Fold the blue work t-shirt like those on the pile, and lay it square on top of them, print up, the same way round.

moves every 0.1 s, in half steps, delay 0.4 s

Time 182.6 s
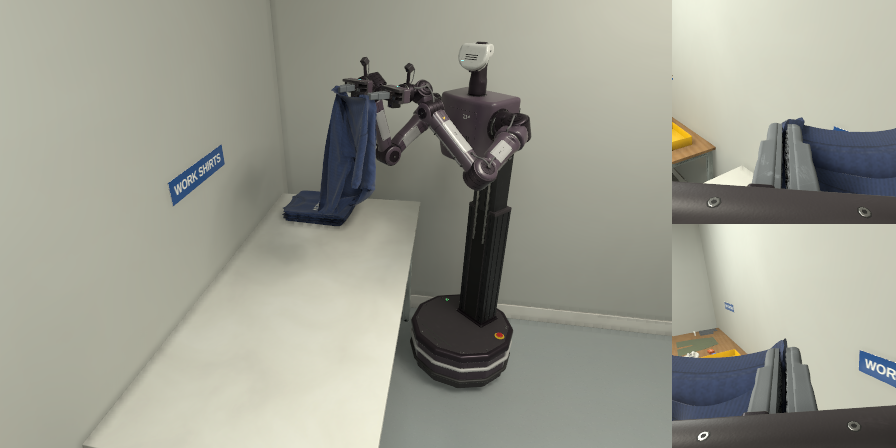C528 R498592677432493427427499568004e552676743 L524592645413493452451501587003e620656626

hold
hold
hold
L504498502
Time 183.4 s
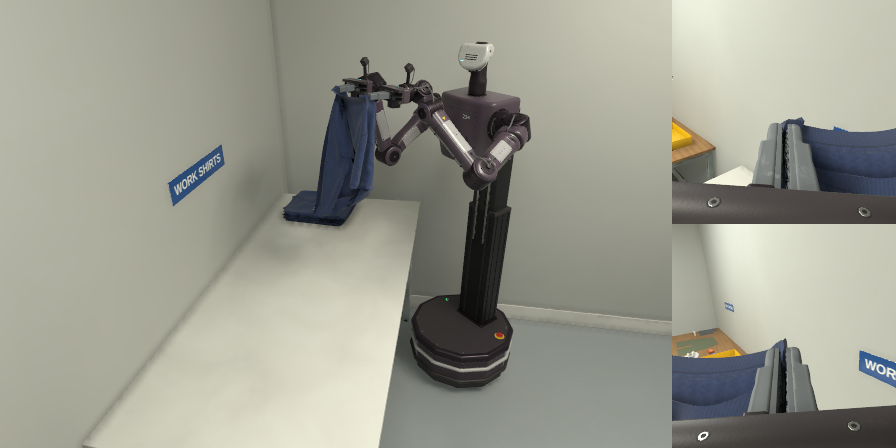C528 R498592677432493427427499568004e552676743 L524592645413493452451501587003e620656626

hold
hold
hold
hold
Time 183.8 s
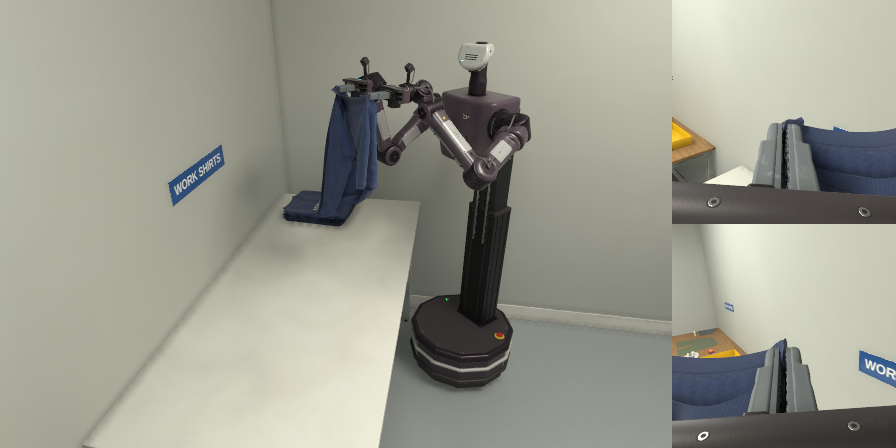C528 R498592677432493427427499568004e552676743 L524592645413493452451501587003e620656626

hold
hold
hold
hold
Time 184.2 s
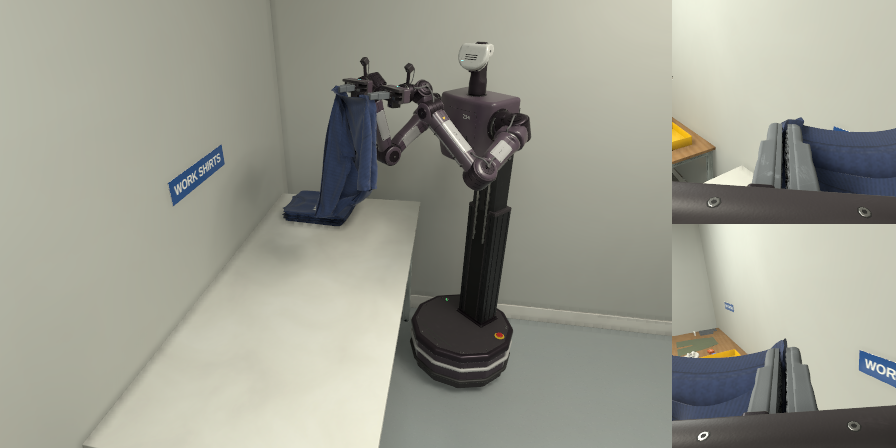C528 R498592677432493427427499568004e552676743 L524592645413493452451501587003e620656626

hold
hold
hold
hold
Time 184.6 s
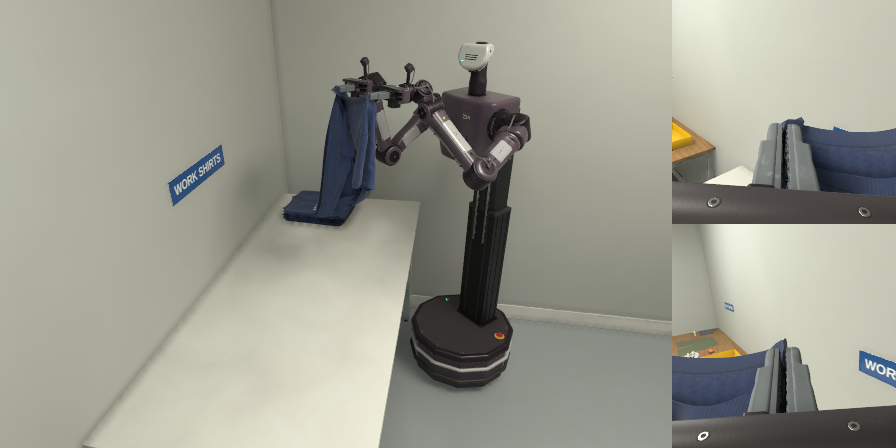C528 R498592677432493427427499568004e552676743 L524592645413493452451501587003e620656626

hold
hold
hold
hold
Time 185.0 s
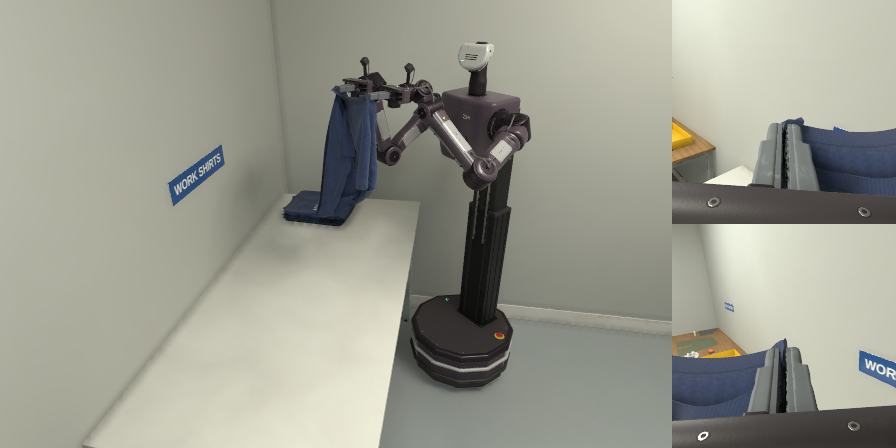C528 R498592677432493427427499568004e552676743 L524592645413493452451501587003e620656626

hold
hold
hold
hold
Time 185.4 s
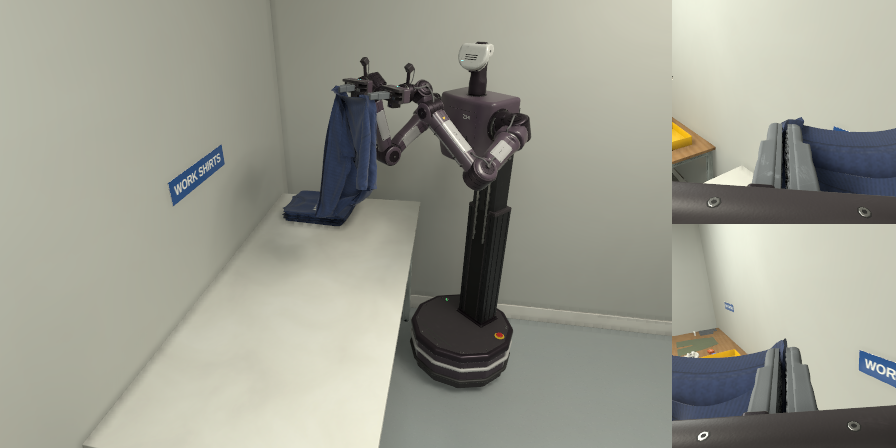C528 R498592677432493427427499568004e552676743 L524592645413493452451501587003e620656626

hold
hold
hold
hold
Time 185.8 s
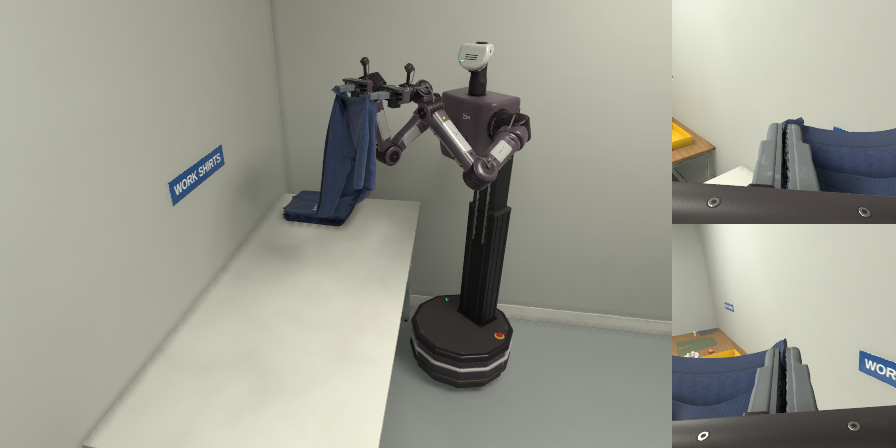C528 R498592677432493427427499568004e552676743 L524592645413493452451501587003e620656626

hold
hold
hold
hold
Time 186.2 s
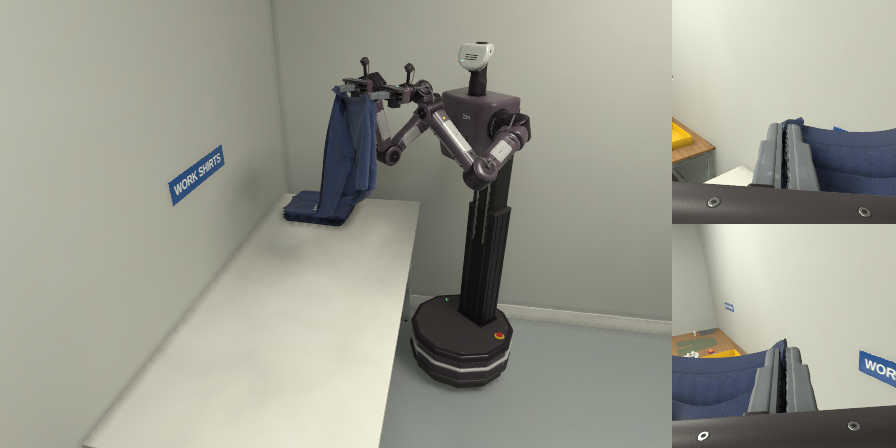C528 R498592677432493427427499568004e552676743 L524592645413493452451501587003e620656626

hold
hold
hold
hold
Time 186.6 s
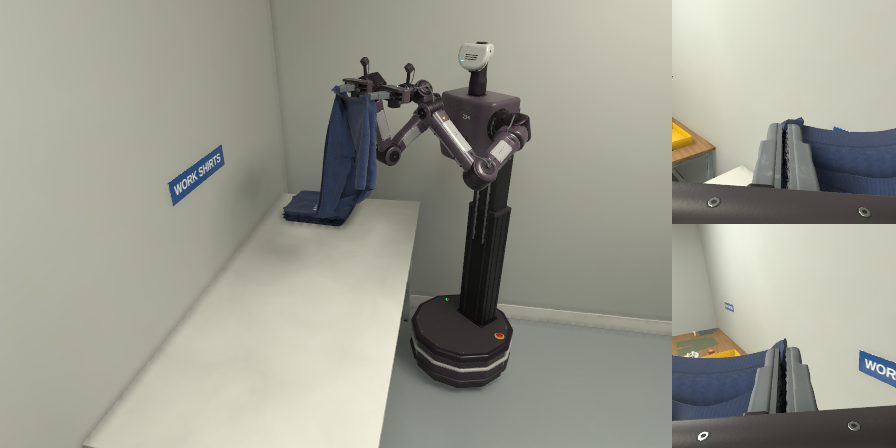C528 R498592677432493427427499568004e552676743 L524592645413493452451501587003e620656626

hold
hold
hold
hold
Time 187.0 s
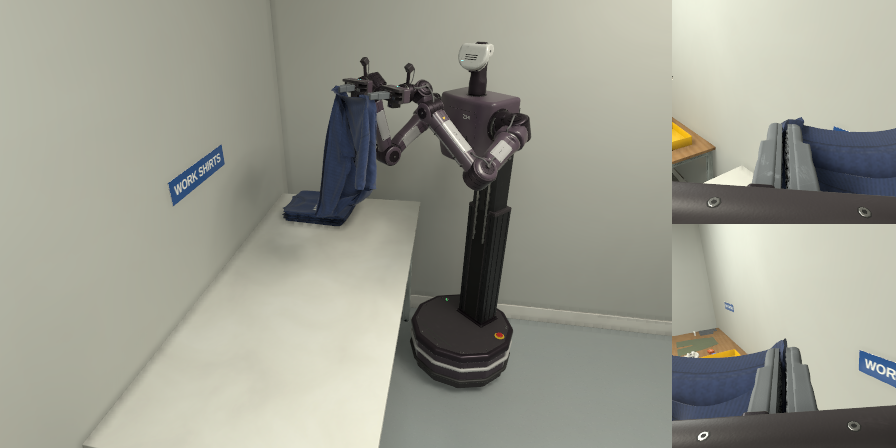C528 R498592677432493427427499568004e552676743 L524592645413493452451501587003e620656626

hold
hold
hold
hold
hold
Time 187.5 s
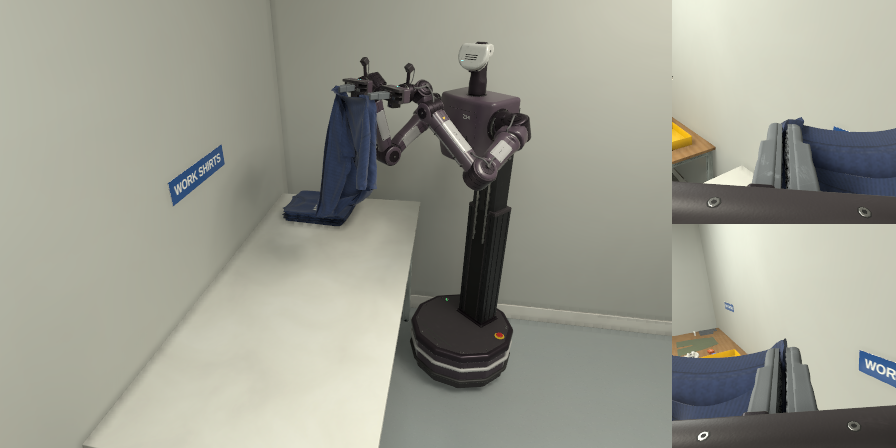C528 R498592677432493427427499568004e552676743 L524592645413493452451501587003e620656626

hold
hold
hold
hold
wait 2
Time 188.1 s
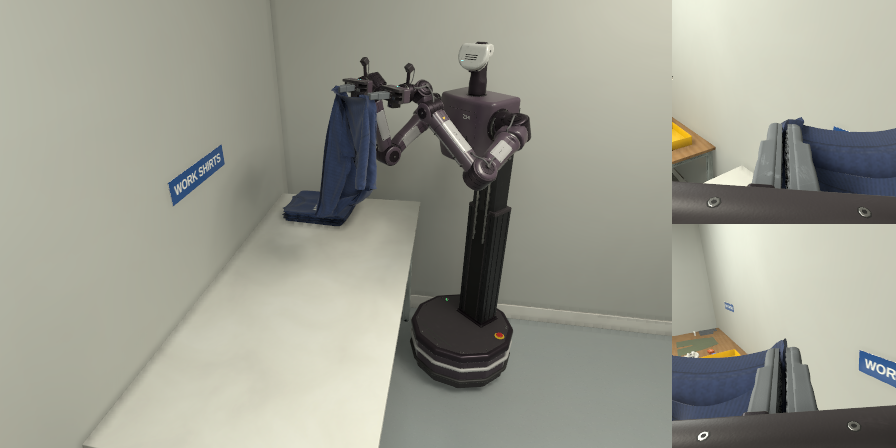C528 R498592677432493427427499568004e552676743 L524592645413493452451501587003e620656626

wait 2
R502508501501502498500 L503508499501500498500
R498520499503502497500 L499520497
R496528498503500497500 L498528495502500496500
R495534496503500497500 L496532494504500495500
R495540496504500495500 L495540496504500495500
R494544495505500494500 L494544493504500495500
R494546493505500494500 L495548491505500494500
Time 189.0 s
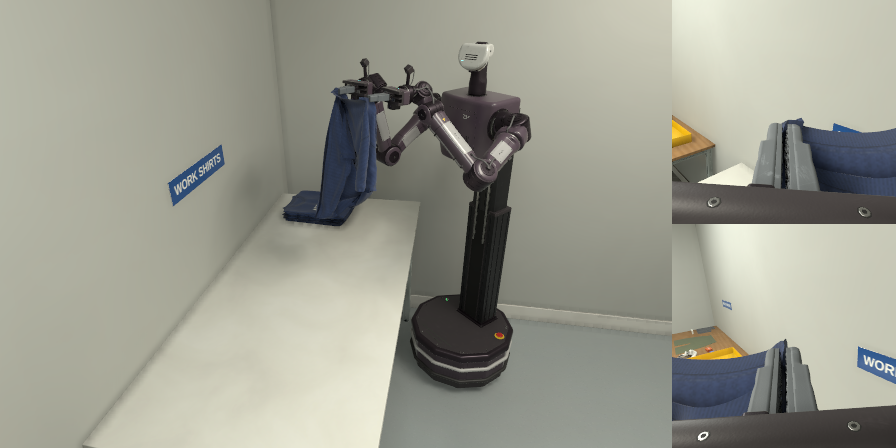C528 R498594676431495427427499569004e552677744 L524594645413494452452501588003e620658626

R494548493505500494500 L495548491506500492500
R494550493505500494500 L492550492505498494500
R492550492507498494500 L492552492505498494500
R492550494507498494500 L493550490505500494500
